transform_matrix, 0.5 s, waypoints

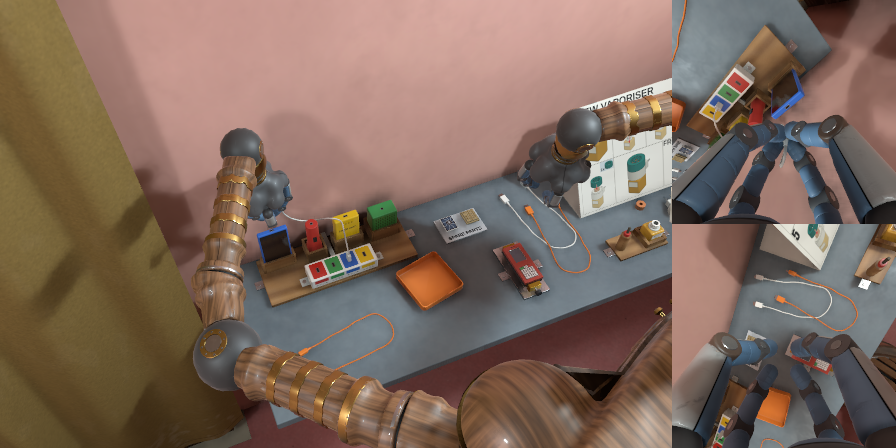R 585 -340 262, 27 -21 -94, -77 53 -34, 29, tips 0 -25 179, 25 0 179, 0 24 179, -24 0 179. L 867 237 254, 17 -13 -98, 18 98 -10, 7, tips 0 14 177, 8 0 177, 1 -13 177, -14 1 177. Base. Camera -44 514 1425, 54 -27 -80, -51 -86 -6
right matrix: -0.571 -0.774 0.274 0.585 -0.821 0.533 -0.205 -0.340 0.013 -0.342 -0.940 0.262; gripper: 0.029; thumb: 0.000 -0.025 0.179; index: 0.025 0.000 0.179; middle: 0.000 0.024 0.179; ring: -0.024 0.000 0.179
left matrix: -0.968 0.180 0.172 0.867 0.159 0.979 -0.130 0.237 -0.192 -0.099 -0.976 0.254; gripper: 0.007; thumb: 0.000 0.014 0.177; index: 0.008 0.000 0.177; middle: 0.001 -0.013 0.177; ring: -0.014 0.001 0.177
base: 0.000 0.000 0.000

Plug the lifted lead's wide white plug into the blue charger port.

right matrix: -0.321 -0.894 0.311 0.550 -0.931 0.238 -0.277 -0.443 0.174 -0.379 -0.909 0.261; gripper: 0.030; index: 0.024 0.000 0.179; middle: 0.000 0.025 0.178; ring: -0.025 0.000 0.179
left matrix: -0.969 0.180 0.171 0.873 0.159 0.979 -0.130 0.232 -0.191 -0.099 -0.977 0.242; gripper: 0.000; thumb: 0.000 -0.005 0.166; index: -0.020 0.000 0.156; middle: 0.000 0.015 0.158; ring: 0.015 0.000 0.158
